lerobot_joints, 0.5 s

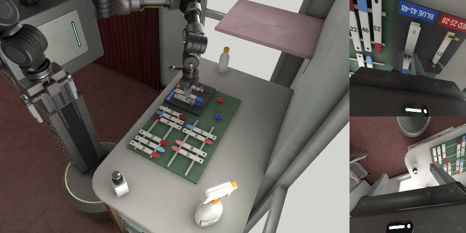R joints 133 28 -94 138 -70 37 -155, 339 -159 405, 0 0 -100, 0 100 0, 110. L joints 84 59 -105 112 -72 -11 151, 429 400 88, 1 0 -100, -17 99 0, 20. Torso joints 901. Base. Camera 908 -328 952, -39 51 -77, 78 63 2
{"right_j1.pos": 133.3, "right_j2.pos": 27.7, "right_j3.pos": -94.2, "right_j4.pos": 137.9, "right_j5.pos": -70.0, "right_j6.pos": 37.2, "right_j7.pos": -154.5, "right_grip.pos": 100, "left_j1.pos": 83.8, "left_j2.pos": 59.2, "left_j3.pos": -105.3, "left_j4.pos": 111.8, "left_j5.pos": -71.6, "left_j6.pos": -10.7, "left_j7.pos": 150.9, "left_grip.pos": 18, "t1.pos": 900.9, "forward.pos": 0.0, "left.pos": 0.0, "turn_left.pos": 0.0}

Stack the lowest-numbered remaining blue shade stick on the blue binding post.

{"right_j1.pos": 133.3, "right_j2.pos": 27.7, "right_j3.pos": -94.2, "right_j4.pos": 138.0, "right_j5.pos": -69.9, "right_j6.pos": 37.2, "right_j7.pos": -154.4, "right_grip.pos": 100, "left_j1.pos": 82.8, "left_j2.pos": 59.7, "left_j3.pos": -105.6, "left_j4.pos": 112.1, "left_j5.pos": -71.0, "left_j6.pos": -11.6, "left_j7.pos": 150.4, "left_grip.pos": 13, "t1.pos": 901.0, "forward.pos": -0.2, "left.pos": 0.0, "turn_left.pos": 0.0}
